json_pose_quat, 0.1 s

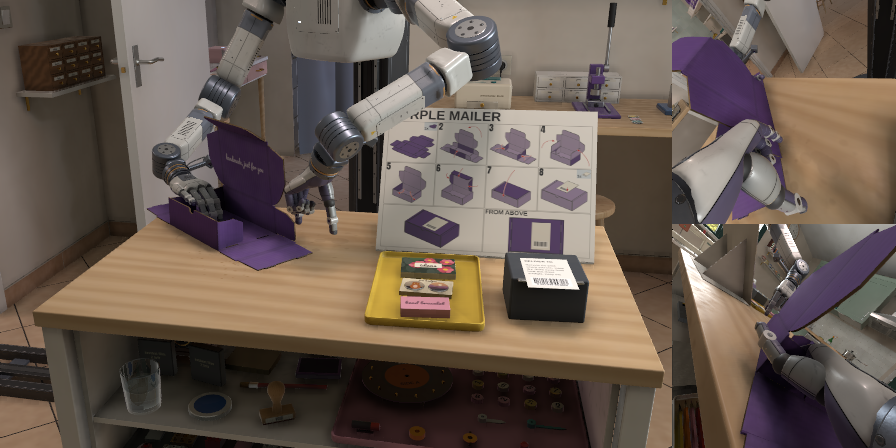R 503 34 -12, 7 53 -85, 14 84 53, 9, tips 96 74 67, 21 94 124, 3 101 127, -12 92 122, -39 126 82. L 443 329 47, -4 5 -100, -1 100 5, 61, tips 15 5 124, 15 -98 125, 6 -43 74, -10 -41 66, -22 -39 60. Base. Camera 1350 1331 541, -65 -68 -34, -72 70 -1
{"right": {"position": [0.503, 0.034, -0.012], "rotation": [0.015, 0.079, 0.958, 0.275], "gripper": 0.009, "thumb": [0.096, 0.074, 0.067], "index": [0.021, 0.094, 0.124], "middle": [0.003, 0.101, 0.127], "ring": [-0.012, 0.092, 0.122], "little": [-0.039, 0.126, 0.082]}, "left": {"position": [0.443, 0.329, 0.047], "rotation": [0.018, 0.005, -0.999, -0.026], "gripper": 0.061, "thumb": [0.015, 0.005, 0.124], "index": [0.015, -0.098, 0.125], "middle": [0.006, -0.043, 0.074], "ring": [-0.010, -0.041, 0.066], "little": [-0.022, -0.039, 0.060]}, "base": [0.000, 0.000, 0.000]}

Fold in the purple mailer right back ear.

{"right": {"position": [0.503, 0.033, -0.021], "rotation": [0.000, 0.085, 0.960, 0.268], "gripper": 0.001, "thumb": [0.092, 0.078, 0.067], "index": [0.021, 0.092, 0.125], "middle": [0.004, 0.098, 0.128], "ring": [-0.012, 0.090, 0.122]}, "left": {"position": [0.460, 0.327, 0.044], "rotation": [0.019, 0.006, -0.999, -0.025], "thumb": [0.014, 0.004, 0.124], "ring": [-0.010, -0.041, 0.065], "little": [-0.021, -0.039, 0.059]}}
